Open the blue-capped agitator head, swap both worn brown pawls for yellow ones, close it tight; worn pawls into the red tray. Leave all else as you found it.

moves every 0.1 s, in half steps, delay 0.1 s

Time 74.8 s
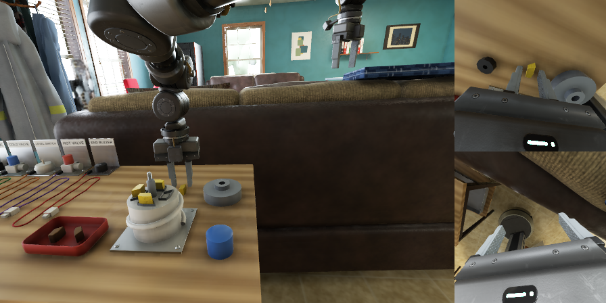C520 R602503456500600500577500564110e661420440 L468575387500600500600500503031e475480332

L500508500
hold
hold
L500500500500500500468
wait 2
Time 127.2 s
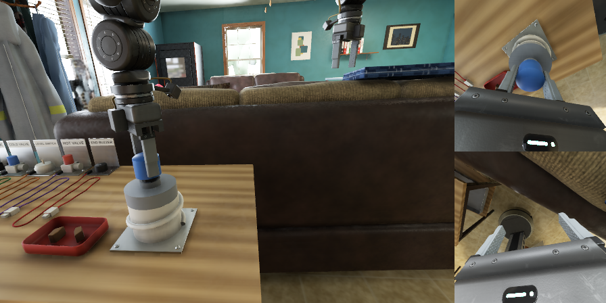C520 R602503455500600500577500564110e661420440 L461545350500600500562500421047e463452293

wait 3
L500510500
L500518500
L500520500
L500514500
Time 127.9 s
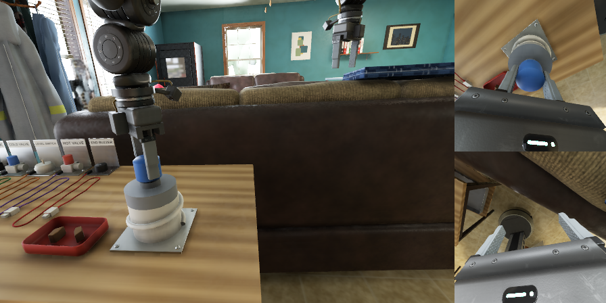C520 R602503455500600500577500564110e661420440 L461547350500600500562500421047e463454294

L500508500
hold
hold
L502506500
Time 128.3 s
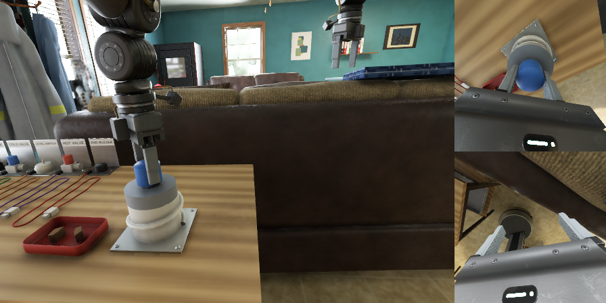C520 R602503455500600500577500564110e661420440 L461548350500600500562500421047e462454294

L502510500
L500514500
L500516500
L500520500
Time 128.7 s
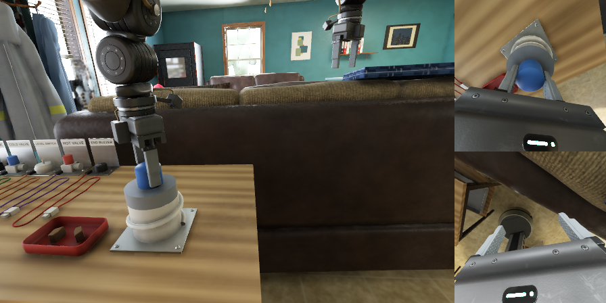C520 R602502455500600500577500564110e661420441 L462550350500600500562500421047e462455294

L500524498
L500524500
L500526500
hold
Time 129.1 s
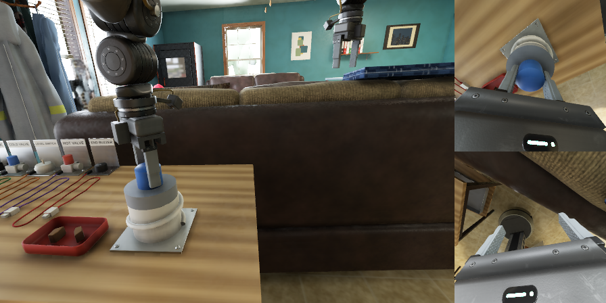C520 R603502455500600500577500564110e661420441 L461550350500600500562500421047e462456294

hold
L500518500
L500508498
L500502500
L500498500
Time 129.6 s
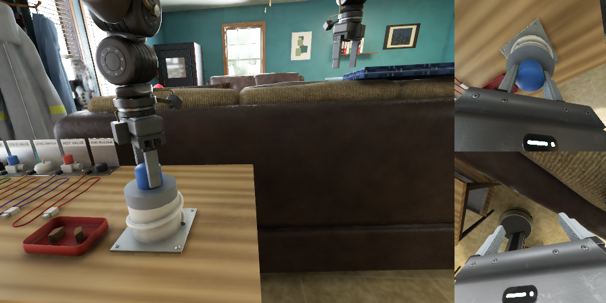C520 R602503455500600500577500564110e661420440 L461550350500600500562500421047e462456294

L500496500
hold
hold
L500494500500500500522
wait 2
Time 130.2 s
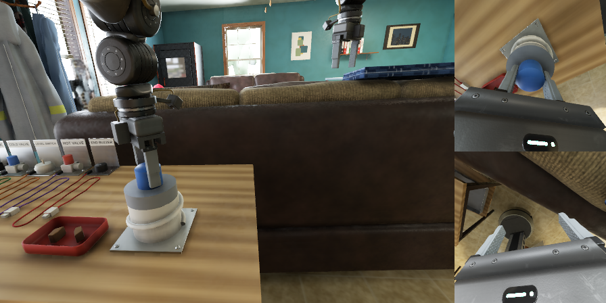C520 R602502456500600500577500564110e661420440 L461550350500600500562500421048e462456294

hold
hold
hold
L500494500
L502476500
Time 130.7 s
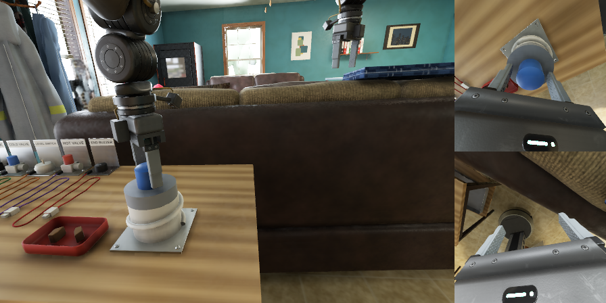C520 R602503455500600500577500564110e661420440 L461549350500600500562500421069e462455294

L502450500
L502426498e512454492
L500406500500500500530
L500396500
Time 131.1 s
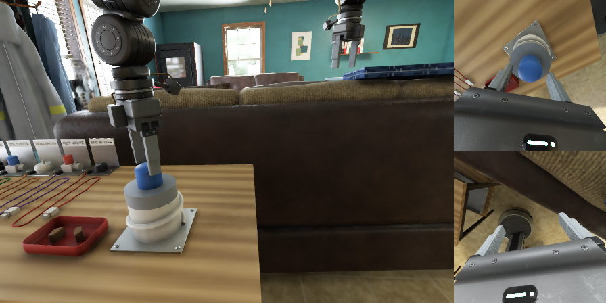C520 R602503455500600500577500564110e661420440 L462538350500600500562500421069e464447292

L502398500e526428492
L500412500e527432494
L500432500
L500452500
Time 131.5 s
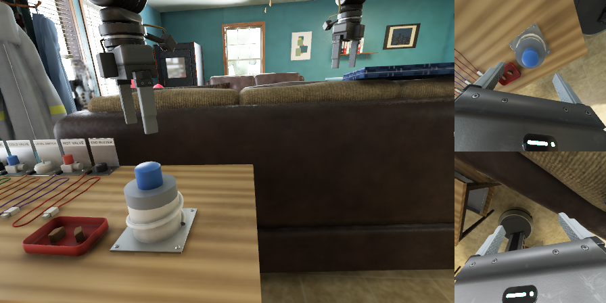C520 R602503455500600500577500564110e661420440 L462519350500600500562500421099e469435290

L500472500e512474500
L498488498
L500496498
hold
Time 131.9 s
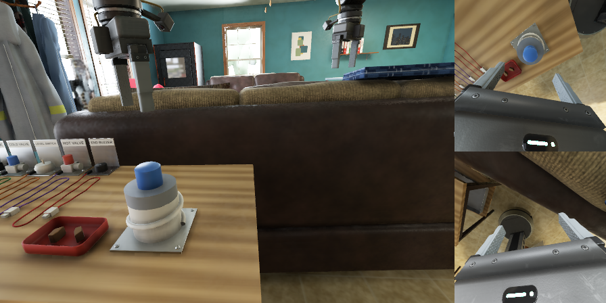C520 R602502455500600500577500564110e661420440 L462514350500600500562500421099e470431290

hold
hold
hold
hold
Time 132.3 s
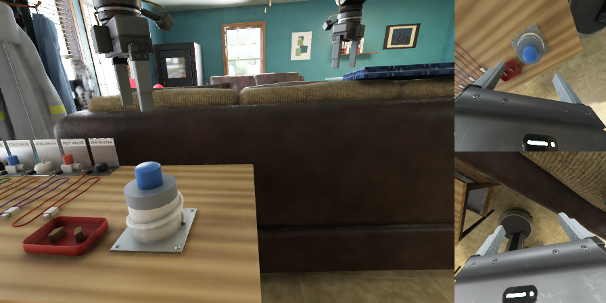C520 R602503455500600500577500564110e661420440 L462514350500600500562500421099e470431290

hold
hold
hold
hold
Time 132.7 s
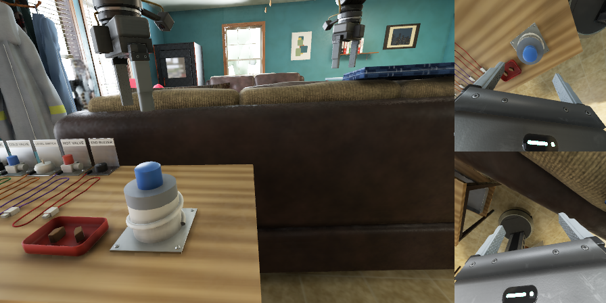C520 R602503455500600500577500564110e661420440 L462514350500600500562500421099e470431290

done
